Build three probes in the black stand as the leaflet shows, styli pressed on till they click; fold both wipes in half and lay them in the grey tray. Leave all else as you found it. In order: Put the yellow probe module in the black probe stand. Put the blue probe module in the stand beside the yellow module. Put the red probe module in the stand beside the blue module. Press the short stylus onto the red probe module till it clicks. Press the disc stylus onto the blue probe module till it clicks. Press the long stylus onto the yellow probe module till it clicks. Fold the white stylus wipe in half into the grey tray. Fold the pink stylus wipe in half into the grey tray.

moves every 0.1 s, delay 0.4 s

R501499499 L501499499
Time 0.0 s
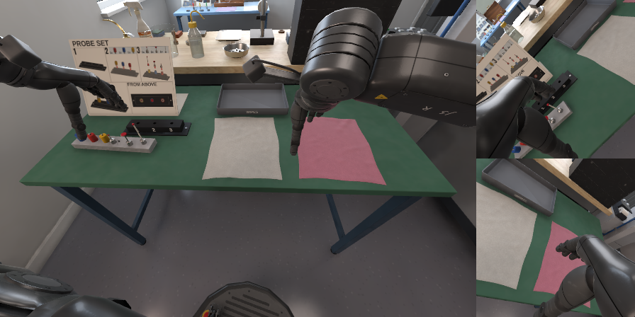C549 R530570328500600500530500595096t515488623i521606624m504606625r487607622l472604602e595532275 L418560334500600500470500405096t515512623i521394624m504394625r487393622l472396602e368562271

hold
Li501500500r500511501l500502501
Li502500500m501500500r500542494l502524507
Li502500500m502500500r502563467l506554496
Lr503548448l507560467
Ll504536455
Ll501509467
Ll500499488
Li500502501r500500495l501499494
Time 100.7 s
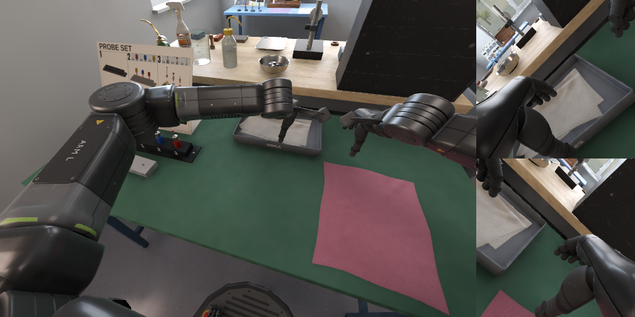C549 R580596345506598517517482597086t515496625i521597626m504597625r488597621l472597606e620553252 L536596361505598516453517413087t515504624i521402625m504403625r488402622l472402606e441550324

R524500445495501502500 L522499448496502502500e532498496
R523500446495501501500 L522499448495502502500e535499494
R523499447495501501500 L522499449495501502500e534499493
R522499448495501501500 L521500450496501501500e536500491
R521500452496501501500 L520501454496501501500e534501490
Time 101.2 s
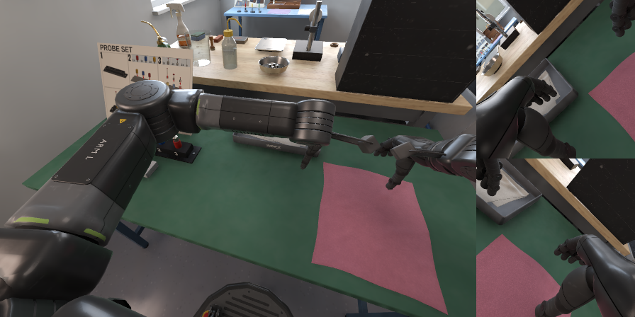C549 R594597316503600509519491598086t515496625i521597626m504597625r488597621l472597606e631552221 L548596332503600509451509413087t515504624i521402625m504403625r488402622l472402606e456549323

R514506466497501501500 L514506467
R508511481 L507511482
R502510493498500500500 L501510494
L499504499
hold
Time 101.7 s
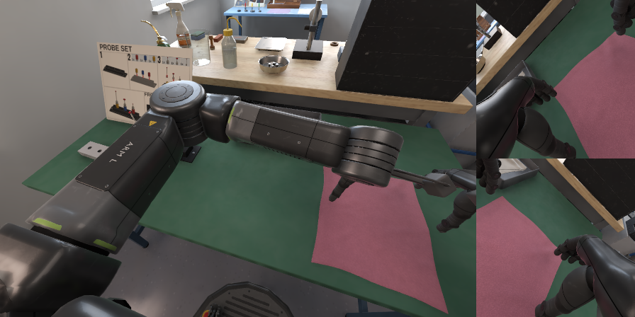C549 R604597292501600503521497598086t515496625i521597626m504597625r488597621l472597606e630552194 L559597309501600502450502414087t515504624i521402625m504403625r488402622l472402606e472549319

R499499499
hold
hold
hold
R497499500 L497499500
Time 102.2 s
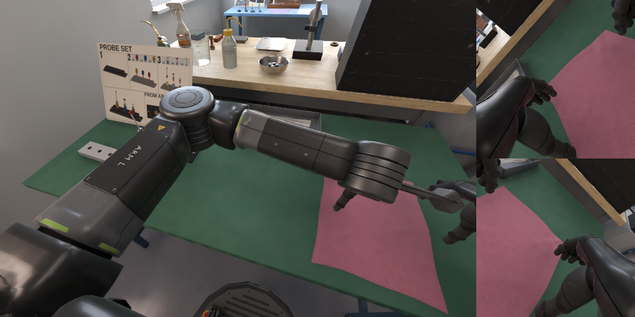C549 R605600290501600501521499598086t515496625i521597626m504597625r488597621l472597606e630552192 L559600307501600502450502414087t515504624i521402625m504403625r488402622l472402606e473551319

hold
R497499500
hold
hold
hold
R499510500 L499511500
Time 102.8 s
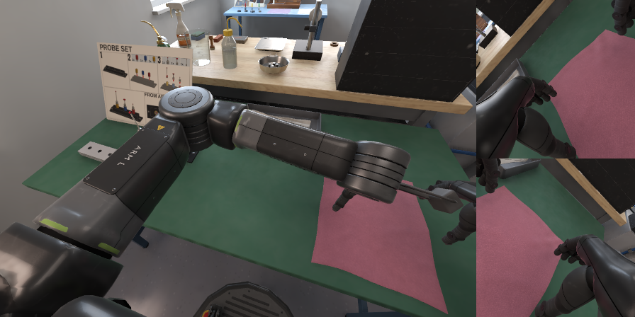C549 R604600290501600501521499598086t515496625i521597626m504597625r488597621l472597606e630552193 L559600308501600502450502414087t515504624i521402625m504403625r488402622l472402606e473551319

R499522500 L499523500499501500500
R499529500500500501500 L499529500
R499526500 L499526501
R499522500 L499523501e502510498
R499517499 L499518500
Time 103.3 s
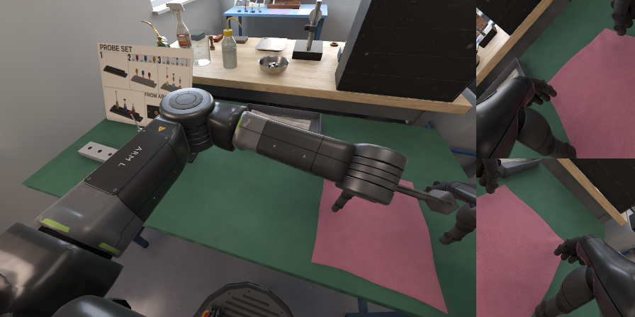C549 R604605290501600501521499598086t515496625i521597626m504597625r488597621l472597606e630553193 L559605308501600501449501414087t515504624i521402625m504403625r488402622l472402606e473554319

R499510499 L499509499
hold
L498502499
Lt501500500
Rm501501500 Lm500500501
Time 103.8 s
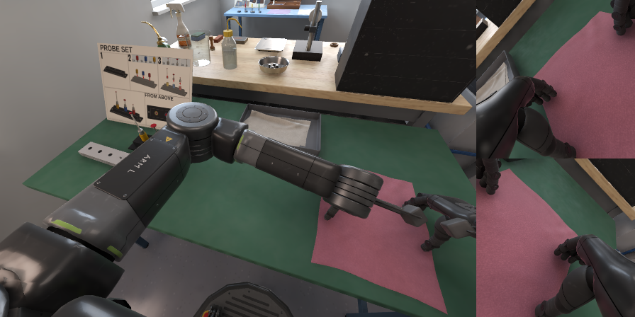C549 R604615290500600501521499598086t515496625i521597626m504597625r488597621l472597606e630554194 L559615308501600501449501414087t515504624i521402625m504403625r488402622l472402606e473559319

Rt500504500i500496500m501495500r500494500l500496502 Lt500495500i500506500m500506501r500505500l500504502
hold
Rt500504500m500495500r500494500l500496502 Li500505500m500505500r500505500l500504502
Rt500506500i500497499m500495500r500494500l500496502 Lt500494500i500506500m500505500r500505500l500504502
Rm500494500r500494500l500496501 Li500506500m500501500r500505500l500504502
Rt500507501i500496500r500494500l500495501 Lt500493500i500506500r500505500l500504501
Rt500508500i500494500m500494500r500495500l500497500 Lt501492500i500506500r500505500l501505501
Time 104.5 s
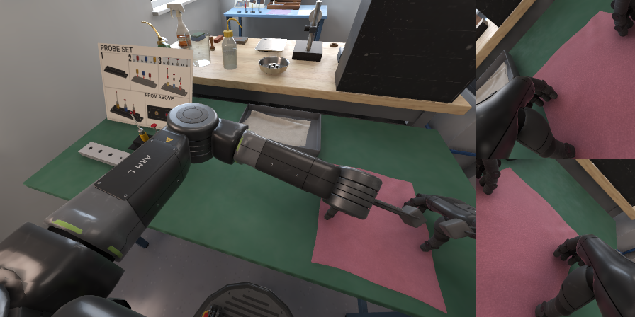C549 R605615290500600501521499598083t515496624i521593626m504595625r488592621l472594608e630554194 L559615308501600501449501414082t515502624i521408625m504403625r488407622l472405607e473559319

Ri500494500r500495500l500500499 Lr500505500l500503500
Ri500495500m500495500r500495500 Lt501497500i500505500m500501500r500505500l500500499
Rt501503500i500494500m500495500r500495500 Li500505500r500505500
Ri500495500m500495500r500495500l499503498 Li500505500r500505500l499497498
Ri500495500m500495500r500495500l499504498 Lr500505500l499496498
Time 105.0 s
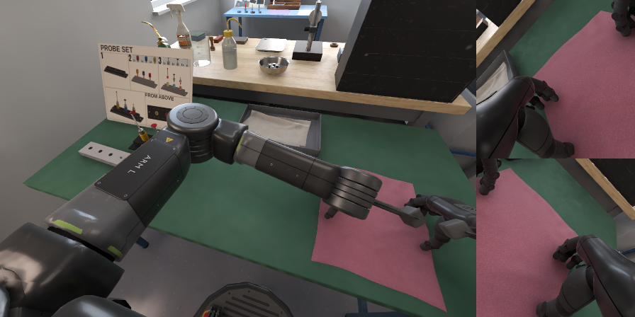C549 R605615290500600501521499598073t514500624i521586625m504591625r488582621l473583611e630554195 L559615308501600501449501414074t515498624i521415625m504402625r488416622l473416611e473560319

Ri500495500m500495500r500496500l499508498 Li500505500r500505500l499494498
Ri500495500m500495500r500496500 Lr500505500l499492498
Ri500495500m500495500r499496500 Lr500505500
Ri500495500m500495500r499496500 Lt501490501i500504500m500503501r500490500
Ri500495500m500495500r500496500 Lt501476499i500511499m500507500l500499500
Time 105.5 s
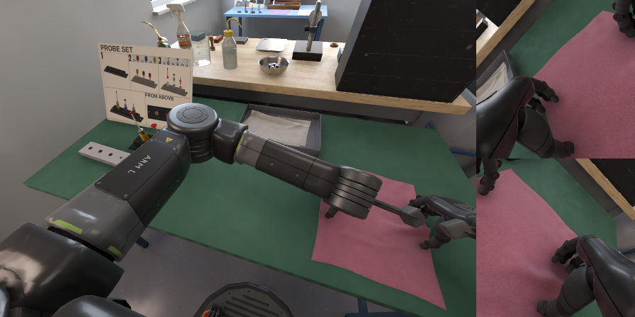C549 R605615290500600501521499598066t515501624i521578625m504587625r488574621l473585610e630554194 L559615308501600501449501414074t515498624i521416625m504402625r488424622l474417611e473559319

Ri500495500m500495500r500496500 Lt502463496i500517498m500510500l500501500
Rt500501501i500495500m500495500r500496500 L499502500t503461494i500517498m500512500r500499500
Ri500494500m500495500r500496500 Lt503467491i500515497m500514499r500507500l500501500
Rm500495500r500496500 Lt502481493i500514497m500516499r500512500l500502501
Rt500501500i500493499m500495500r500496500 Li499511497m500517498r500512500
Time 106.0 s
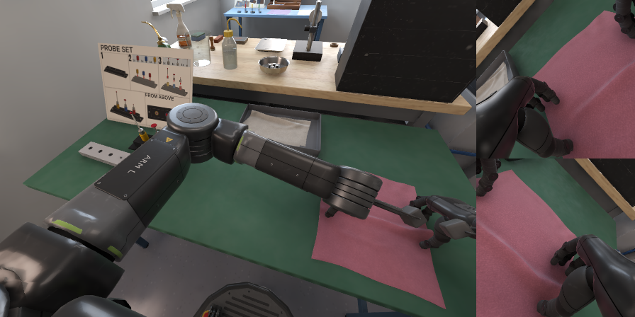C549 R605615291500600501521499598061t515502624i521573626m504582625r487568621l472590609e631554195 L559615308501600500449501414052t515484624i521427624m504408625r488416622l473411609e473559319

Rt500501500i500493499m500495500r500496500 Lt500493498i499510498m500515499r500509500
Ri500498499m500495500r500496500 Lt501491497i499512497m500511499r500507500l500499500
Rm500495500r500496500 Lt501489496i500513496m500508499r500506500
Rm500495500r500496500 Lt501488495i500514495m500507499r500505500
Rm500495500r500496500 Lt501487494i500516495m500506499r500504500
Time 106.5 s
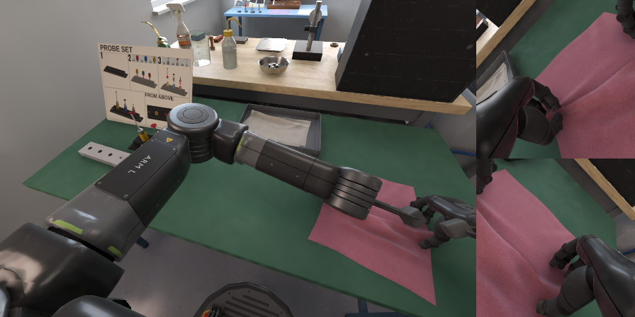C549 R605615291500600502521498598056t515500624i522569626m504574625r487562621l472590609e630554194 L559616308501600501449502414006t517454618i520441623m504425623r488430622l473413610e473560319

Ri499501500m500495500r500496500 Lt501487494r500503500
Rt500507500i499499500m500498499r500508500 Lt501486494i499517495m500503500r500503500
Rt501521500i499492498m500495498l500499500 Lt501484493i499517494m500503500r500503500
Rt502534497i500485496m500491497r500507500 Li499518493m500503500r500503500
Rt503539494i500484495m500490497r500501500l500498501 Lt501483491i498519492m500504499r500503500
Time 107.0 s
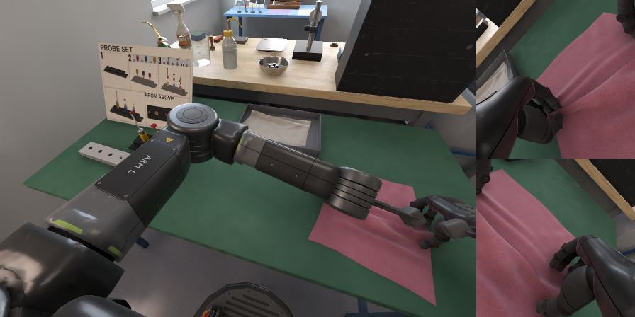C549 R605615291500600502521498598054t515501624i521568625m504571626r488556621l472590609e630554194 L559615308501600501449502414002t517454619i521441624m504434623r488437622l473413610e473560319

Rt503536492i500486496m500490498r500495500l500497501 Lt501482491
Rt502522492i499487497m500488498r500490500l500498501
Rt498487504i500513505m500502503r500497500l500497500 Li501520492
Rm500501503r500495500
Rm500500503r500495500l501498499
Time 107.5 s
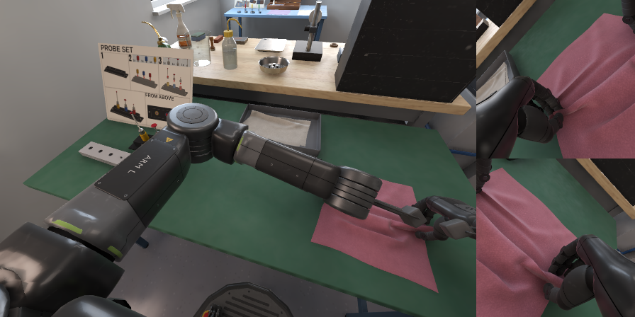C549 R605616290500600501521499598008t516534621i521552620m504560622r488563621l472589609e630554194 L559615308501600501449502414000t516454620i520441625m504437623r488442622l473413610e473560319

Rl500498499 Lm500504499r500501500
R500499500m500496500r500495500l500496500 L500499500500500500500
Rm500495500r500495500l500495500
R499500499m500495500r500495500l500495500 Li499521492
Rm500495500l500496500 Lt502481491
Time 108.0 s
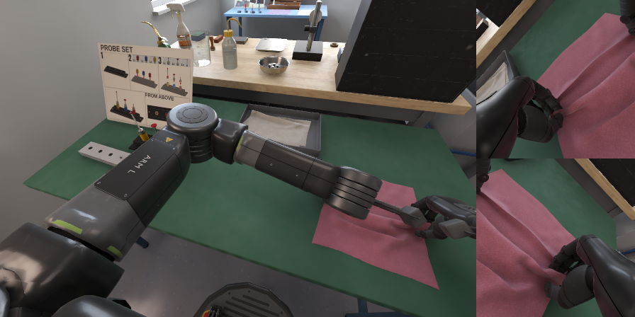C549 R605615291500600502521498598017t515527624i521564625m504556625r488553622l472583609e630554194 L559615308501600501449502414000t517454620i521441625m504437623r488442622l472413610e473559319

Rm500494499l500495500
Rt501512498i500494499m500497498r500505500l500491500 Lt502480490m501503499r500501500
Rt502525493i500487496m500495496l500487500 Li498522491m501504499
R499501499t504534487i500483494m501493495r500503500l500485500 L499502499t502480489r500502500
R499502500t503526489i499487495m501492497r500499500l501484500 L498503499
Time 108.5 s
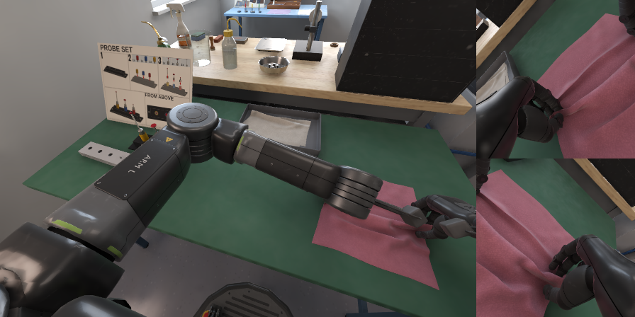C549 R605615291500600502521498598018t515525624i521564625m504551626r487547622l472577609e630554194 L559615308501600501449502414000t517454620i521442626m504438623r488443622l472413610e473559319

Ri499490496 L498503499t500480490i491519492m500503499
Ri499489496m499490496r500498500l501493500 Li491515493
Rt501522489i500487495m499489495r500497500l500496500 Li493516493m500504499
Rt502522489l500497500 L498503501i496519492m501506498r499501500
Rt502523489i499485495
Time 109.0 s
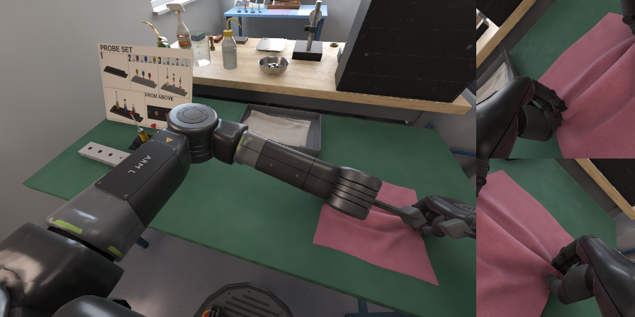C549 R605615291500600502521498598000t518541621i520555623m506548625r487550622l472554610e630554194 L559615308502600501449502414000t515451619i527447625m504439623r488445622l472413610e473560319

hold
R498502500 Lt507482490m500507498r500501500
Ri500485493 Li497519491
Rt500524488
hold
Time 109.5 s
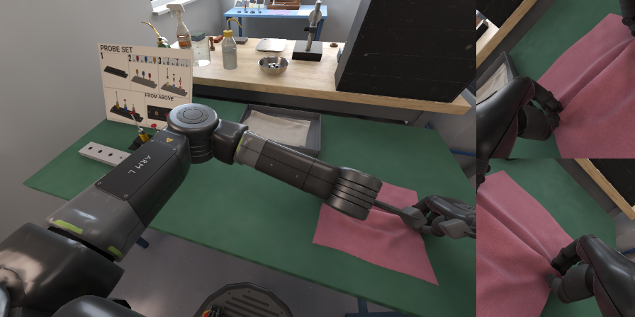C549 R605616291500600502521498598000t519541621i520555625m506546625r487547622l472549610e630554195 L560615308502600501449502414000t511451619i522447626m504437624r487446622l472413610e473560319

hold
R497494500 L498495500
R496485500 L499486500
R498475501i500484493 L500476500
R498471500 L499471499
R499471499 L499471499
R499476499 L499476499e501485500
R499485499 L499486500
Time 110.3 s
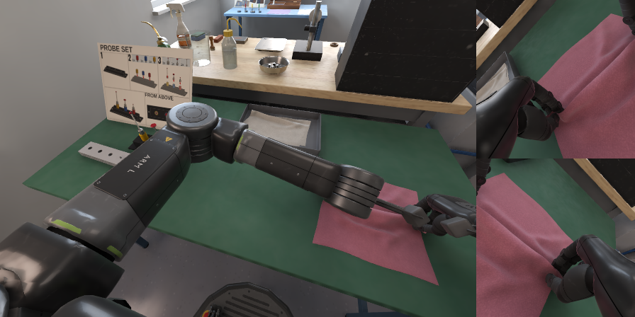C549 R604613290500600501521499598000t519541621i519555625m506546625r487547622l472549610e630554194 L559613308501600501449502414000t511450619i523447626m504437624r487446622l472413610e473559319

R499494500
hold
hold
hold
R499486499 L499486499
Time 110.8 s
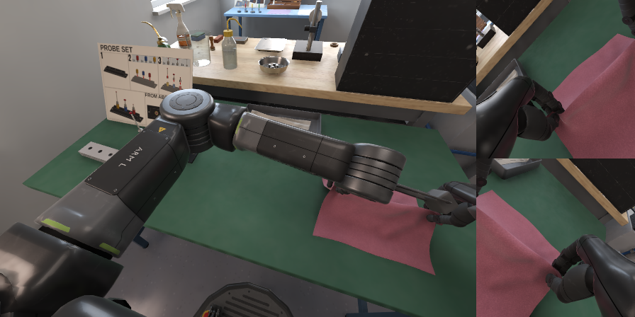C549 R604601290500600501521499598000t519541621i519555625m506546625r487547622l472549610e630552193 L559601308501600501449502414000t511450619i523447626m504438624r487446622l472413610e473552319

R499473499 L499473499
R499460500 L498461500
R498455500 L498455500e500475498
R495452503 L495451503e498472498
R489455507 L490454507e491475500
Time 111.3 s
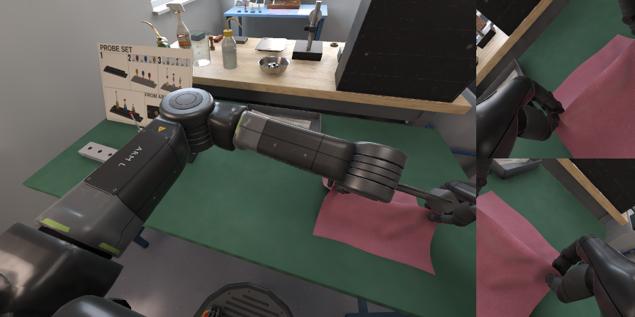C549 R604598290500600501521499598000t519541621i519555625m506546625r487547622l472549610e630552193 L560598308501600501449502414000t511450619i523447626m504438624r487446622l472413610e473550319

R478465518501499500500 L477465517501499500500
R466476528 L465477526
R458489535501499499500e499488555 L457490532501499499500
R455494538502498499500 L454496535501499499500
R454498538502498499500 L454499535502498500500
